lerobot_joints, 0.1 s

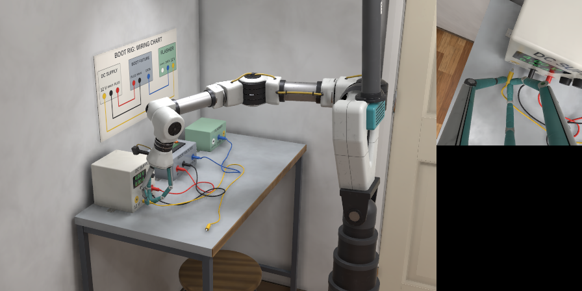R joints 94 -6 -94 56 -103 78 -20, 642 200 45, 28 1 -96, -10 -99 -4, 5, tips 0 -12 199, 4 6 198, -6 6 197. Torso joints 303. Base. Camera -356 1669 914, 42 -83 -36, -89 -45 -1
{"j1.pos": 93.6, "j2.pos": -5.9, "j3.pos": -94.2, "j4.pos": 56.4, "j5.pos": -102.7, "j6.pos": 78.4, "j7.pos": -19.7, "grip.pos": 3, "thumb_x.pos": 0.0, "thumb_y.pos": -11.7, "thumb_z.pos": 198.7, "index_x.pos": 4.0, "index_y.pos": 6.2, "index_z.pos": 197.8, "middle_x.pos": -5.9, "middle_y.pos": 6.0, "middle_z.pos": 197.2, "t1.pos": 303.2, "forward.pos": 0.0, "left.pos": 0.0, "turn_left.pos": 0.0}

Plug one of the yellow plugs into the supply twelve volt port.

{"j1.pos": 93.1, "j2.pos": -8.2, "j3.pos": -92.8, "j4.pos": 49.1, "j5.pos": -100.6, "j6.pos": 79.7, "j7.pos": -21.2, "grip.pos": 0, "thumb_x.pos": 0.0, "thumb_y.pos": 2.1, "thumb_z.pos": 193.8, "index_x.pos": -6.9, "index_y.pos": -4.0, "index_z.pos": 191.9, "middle_x.pos": 4.2, "middle_y.pos": -2.2, "middle_z.pos": 192.2, "t1.pos": 303.2, "forward.pos": -0.2, "left.pos": 0.2, "turn_left.pos": 0.0}
